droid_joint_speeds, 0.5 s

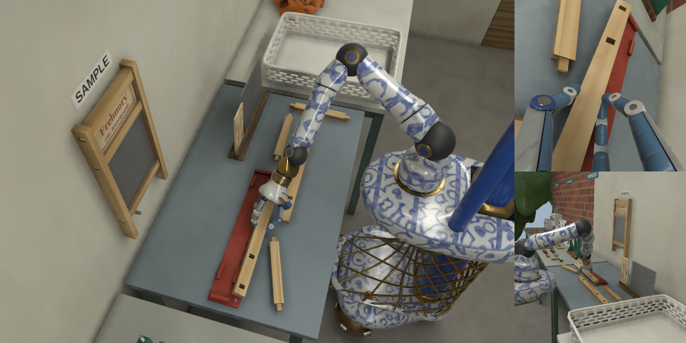R joints 32 65 55 117 31 -6 -42, 524 256 41, 31 66 -68, 94 -8 34, 24, tips 0 -41 151, 9 5 148, -6 7 148. Torso joints 574. Base. Camera 304 959 1291, 18 -57 -80, -96 -28 -1

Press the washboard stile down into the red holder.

[-0.22, -0.35, -0.22, -0.17, 0.26, 0.42, 0.24, 0.94, 0.000, 0.000, 0.000, 0.000, 0.000, 0.000, 0.000, 0.000, 0.000, 0.000, 0.000, 0.000, 0.000]
